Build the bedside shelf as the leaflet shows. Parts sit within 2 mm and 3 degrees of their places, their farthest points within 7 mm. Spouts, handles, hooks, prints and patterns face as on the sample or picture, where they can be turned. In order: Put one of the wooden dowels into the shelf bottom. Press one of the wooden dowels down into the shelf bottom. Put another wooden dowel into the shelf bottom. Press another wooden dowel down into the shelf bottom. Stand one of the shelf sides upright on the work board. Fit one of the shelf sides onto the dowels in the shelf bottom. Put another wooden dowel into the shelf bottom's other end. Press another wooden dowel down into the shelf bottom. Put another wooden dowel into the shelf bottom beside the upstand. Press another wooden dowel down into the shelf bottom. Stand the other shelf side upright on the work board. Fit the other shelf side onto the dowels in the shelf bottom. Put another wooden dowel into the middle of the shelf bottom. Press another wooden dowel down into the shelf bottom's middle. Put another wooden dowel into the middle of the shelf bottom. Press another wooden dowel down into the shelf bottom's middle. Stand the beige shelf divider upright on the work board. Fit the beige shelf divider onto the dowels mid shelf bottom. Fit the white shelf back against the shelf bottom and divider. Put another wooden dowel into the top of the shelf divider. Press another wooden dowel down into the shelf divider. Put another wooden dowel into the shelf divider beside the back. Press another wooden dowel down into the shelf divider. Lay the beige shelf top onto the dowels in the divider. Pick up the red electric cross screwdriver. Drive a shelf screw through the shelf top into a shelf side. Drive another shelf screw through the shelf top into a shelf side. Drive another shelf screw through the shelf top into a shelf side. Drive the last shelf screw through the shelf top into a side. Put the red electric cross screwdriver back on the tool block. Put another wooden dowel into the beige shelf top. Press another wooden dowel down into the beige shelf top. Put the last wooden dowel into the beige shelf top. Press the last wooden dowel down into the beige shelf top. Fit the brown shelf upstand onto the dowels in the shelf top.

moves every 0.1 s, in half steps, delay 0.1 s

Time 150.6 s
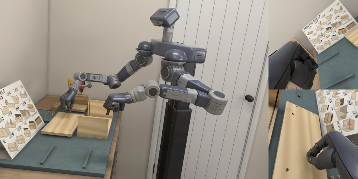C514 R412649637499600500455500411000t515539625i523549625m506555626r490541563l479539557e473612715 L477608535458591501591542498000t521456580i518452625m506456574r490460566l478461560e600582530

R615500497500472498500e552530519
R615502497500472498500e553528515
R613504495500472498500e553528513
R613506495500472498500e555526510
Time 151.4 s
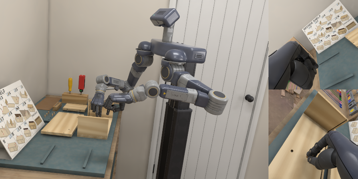C514 R460651635500600500493500400000t515539625i523549625m506555626r490541563l479539557e499624721 L477608535458591501591542498000t521456580i518452625m506456574r490460566l478461560e599582530

R548506501500488498500
R522504502
hold
R502500502
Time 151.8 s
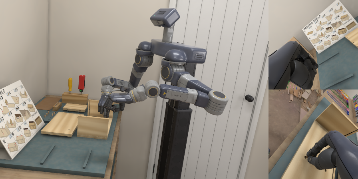C514 R469653635500600500501500400000t515539625i523549625m506555626r490541563l479539557e504625723 L477608535458591501591542498000t521456580i518452625m506456574r490460566l478461560e599582530

hold
hold
R502504500501500506500
R504508500501500510500
R504512500501500510500
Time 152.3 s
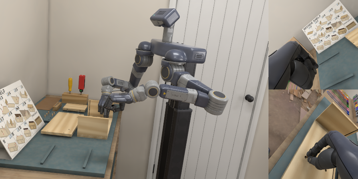C514 R469653635499600500501500400000t515539625i523549625m506555626r490541563l479539557e505625723 L477608535458591501591542498000t521456580i518452625m506456574r490460566l478461560e599582530

R504516500501500508500
R504514500
R502510500500500502500
R500504502
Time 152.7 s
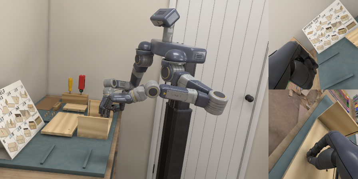C514 R469656635493600501501501400000t515539625i523549625m506555626r490541563l479539557e507625724 L477608535458591501591542498000t521456580i518452625m506456574r490460566l478461560e599582530

Rt499502499m500498499
hold
hold
Rt500501500i500502501m500499500
Rt501500500i500501500m500500501
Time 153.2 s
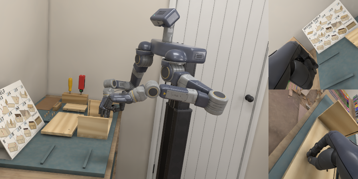C514 R469657635493600501501501400000t514540624i523548625m506555625r490541563l479539557e507625724 L477608535458591501591542498000t521456580i518452625m506456574r490460566l478461560e599582530

Rt500498500i500502500m500502500
Rt500497500i500503500m500503499
Rt500496500i500504501m500504499
Rt500492500i500512501m500508500r500500501l500500501
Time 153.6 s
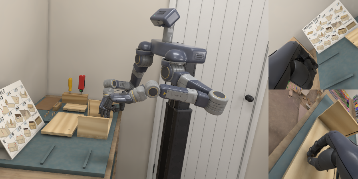C514 R469657635493600501501501400002t514537624i523551625m506558625r490541563l479539557e507625724 L477608535458591501591542498000t521456580i518452625m506456574r490460566l478461560e599582530

Rt501492500i500518500m500510500
Ri500517499m500505500r500500502l500500502
Ri500507499m499500500
Ri501499500m500498500r500499501
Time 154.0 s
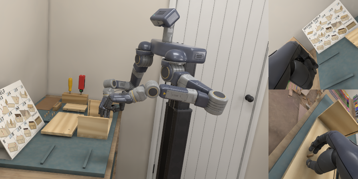C514 R469657635493600501501501400023t515529624i523568625m506567625r490541565l478539559e507625724 L477608535458591501591542498000t521456580i518452625m506456574r490460566l478461560e599582530

Ri501496500m500498500r500499501
hold
R502498500i500498500
R502496500
R502490502
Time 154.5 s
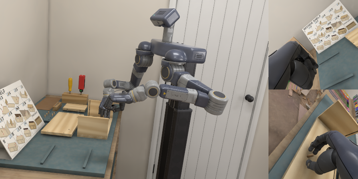C514 R469657635493600501501501400021t515529624i524565625m506564625r490540566l478539559e507625724 L477608535458591501591542498000t521456580i518452625m506456574r490460566l478461560e599582530

R502480502
R497476508498500498500
R492480515499500492500
R490486519499500490500
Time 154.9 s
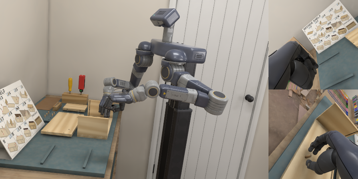C514 R469653635493600501501501400020t515529624i524564625m506564625r490540566l478539559e506625724 L477608535458591501591542498000t521456580i518452625m506456574r490460566l478461560e599582530

R490494517499500492500
R495500514499500494500
hold
hold
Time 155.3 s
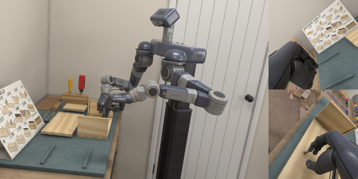C514 R467652638500600500501500400020t515529624i524564625m506564625r490540566l478539559e504624725 L477608535458591501591542498000t521456580i518452625m506456574r490460566l478461560e599582530

hold
hold
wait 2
R502502500
hold
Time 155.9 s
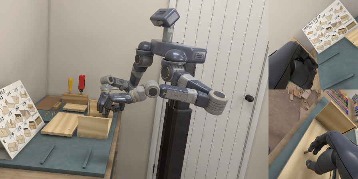C514 R467652638500600500501500400020t515529624i524564625m506564625r490540566l478539559e505624725 L477608535458591501591542498000t521456580i518452625m506456574r490460566l478461560e599582530

hold
hold
R500504502
R498514502
R500522502
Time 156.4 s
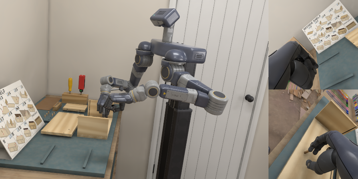C514 R467653638500600500501500400020t515529624i524564625m506564625r490540566l478539559e505624725 L477608535458591501591542498000t521456580i518452625m506456574r490460566l478461560e599582530

R500528502
R500528504i500502501
hold
Ri500505502
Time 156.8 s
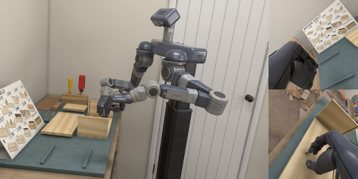C514 R467655637500600498501498400018t515529624i523561624m506564625r490540566l478539559e506625725 L477608535458591501591542498000t521456580i518452625m506456574r490460566l478461560e599582530

R497520508i501506503
R497522508i501507503
Ri501508503
R497524510i501509503
Ri502510504
Ri502511504
Ri502512504
Ri502513504
Ri502514503
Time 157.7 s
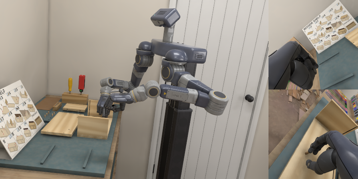C514 R467655637500600497501497400018t515529624i523560624m506564625r490540566l478539559e507625725 L478608535458591501591542498000t521456580i518452625m506456574r490460566l478461560e599582530

Ri502514503
R498506502502500500500i502515503
R498514504504500500500i503515503
R498514504506500501500
R498490504i499494499
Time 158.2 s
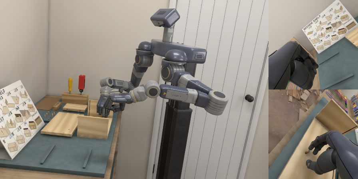C514 R467656638500600498501498400025t515529624i525573628m506564625r490540566l478539559e507625725 L477609535458591501591542498000t521456580i518452625m506456574r490460566l478461560e599582530

R490474503502504500500i498490498
R470472503500510500500i498490498
R443478502500516500500
R417488502502522500500
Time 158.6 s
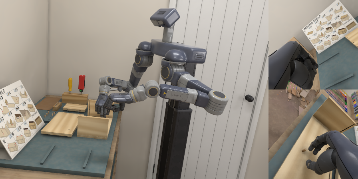C514 R463653638500600500497500400021t515529624i524566626m506564625r490540566l478539559e503624724 L477608535458591501591542498000t521456580i518452625m506456574r490460566l478461560e599582530

R401496502502528500500t500501500
R395498504500532500500
R393498503500532502500e445476490
R391500503500532502500e441472488
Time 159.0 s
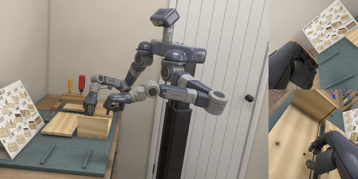C514 R442651638501600501478501403020t515529624i524564625m506564625r490540566l478539559e492622721 L477608535458591501591542498000t521456580i518452625m506456574r490460566l478461560e599582530

R391500503500532502500e442472482
R391500505502532500500
R391500505502532500500
R391502503500532502500
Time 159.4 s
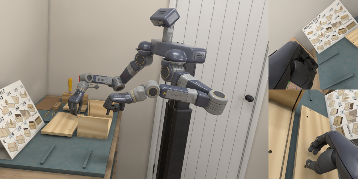C514 R419651638502600501455502411020t515529624i524564625m506564625r490540566l478539559e479615717 L477608535458591501591542498000t521456580i518452625m506456574r490460566l478461560e599582530

R391502503500532502500
R391500505502532502500e444458462
R393500505502532502500e446454458
R397502506502530502500
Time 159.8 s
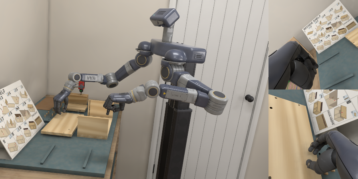C514 R394651638503600501436503424020t515529624i524564625m506564625r490540566l478539559e467608709 L477608535458591501591542498000t521456580i518452625m506456574r490460566l478461560e599582530

R411508505502526502500
R431512503500522502500
R457512504500514502500
R479512506502506502500
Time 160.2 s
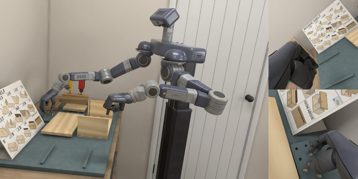C514 R375653638503600501422503438020t515529624i524564625m506564625r490540566l478539559e458600697 L477608535458591501591542498000t521456580i518452625m506456574r490460566l478461560e600582530

R493508507
R500504504
hold
hold
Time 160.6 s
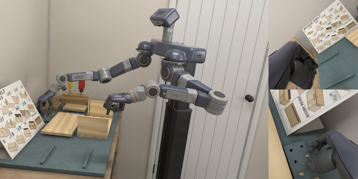C514 R372655638503600502420503440020t515529624i524564625m506564625r490540566l478539559e457598695 L477608535458591501591542498000t521456580i518452625m506456574r490460566l478461560e600582530

hold
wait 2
R502496504
hold
hold
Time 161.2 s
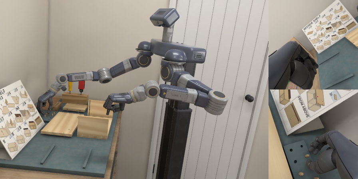C514 R372654638502600502420503440020t515529624i524564625m506564625r490540566l478539559e457598695 L477608535458591501591542498000t521456580i518452625m506456574r490460566l478461560e600582530

hold
R504510500498502502500t500505500i500495500m500495500
R506520499496502504500
R506522499i500495500m500495500
R504516498498502502500t500504500i500494500m500495500
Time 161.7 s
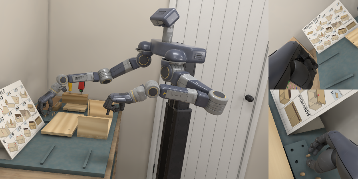C514 R372657638501600501420501440013t515533624i524561626m506561625r490540566l478539559e458600695 L477608535458591501591542498000t521456580i518452625m506456574r490460566l478461560e600582530

R504508500t500504500i500494500m500495500
R504502500500500502500t500504500i500494500m500495500
R502498502t499504500i500494500m500495500
Rt499504500m500499500
